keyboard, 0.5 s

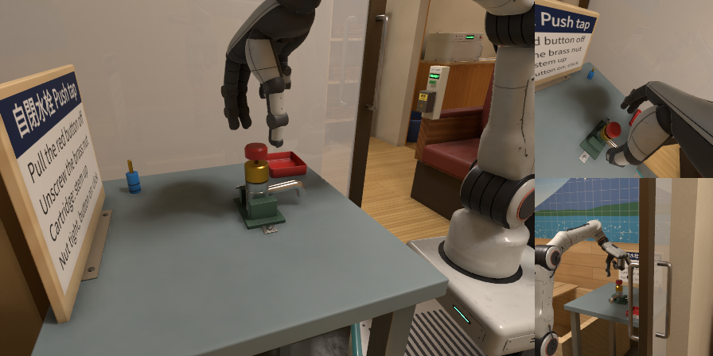R -20 131 516, 1 100 1, -51 0 86, 100, tips 21 6 177, 34 127 178, 9 127 178, -14 57 94, -31 55 85. Base. Camera 297, 0 40 92, 100 1 0

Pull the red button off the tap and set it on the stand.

> f29 s1 x41 thumb 0 21 0 index 0 -22 0 middle 0 -23 0
